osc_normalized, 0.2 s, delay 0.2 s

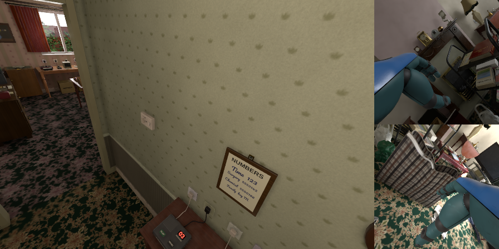R 209 -303 752, 0 -4 -100, 98 -19 1, 96, tips 15 -12 123, 21 106 124, 4 106 125. L 615 171 1038, 51 1 -86, -86 0 -51, 49, tips 15 -15 124, 21 -79 126, 4 -79 125. Base. Camera -1687 -1547 1914, 40 77 -50, 91 -41 9

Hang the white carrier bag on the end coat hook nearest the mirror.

[0.002, 0.004, 0.001, 0.000, 0.000, 0.000, -1.00, 0.000, 0.000, 0.000, 0.000, 0.000, 0.000, 0.000, 0.000, 0.000, 0.002, 0.005, -0.002, 0.000, 0.000, 0.000, -0.03, 0.000, 0.000, 0.000, 0.000, 0.000, 0.000, 0.000, 0.000, 0.000, 0.341, 0.097, -0.058]
